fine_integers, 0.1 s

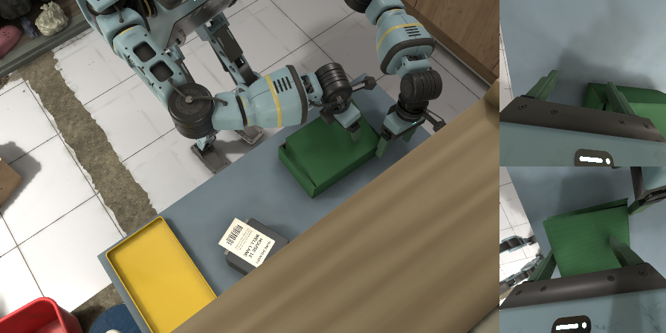R 576 38 879, 10 23 -97, 99 -12 7, 95. L 697 117 822, 10 -22 -97, -13 -97 21, 90. Base. Camera 891 -486 1914, -34 23 -91, 66 75 -6
57600,3763,87933,-22479,-20068,-3441,9539,69696,11700,82231,29142,-1778,1729,8956,0,0,0

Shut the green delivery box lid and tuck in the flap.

57063,3798,87335,-22336,-19844,-3037,10438,69736,11699,82160,29133,-1829,1711,8959,15,5,1
